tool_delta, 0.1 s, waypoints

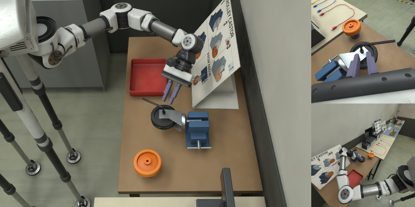R 20 997 733, -41 62 -67, -85 0 52, 17. Camera 1150, -2 81 58, 100 3 0

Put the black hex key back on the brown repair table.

R501497503500506500500
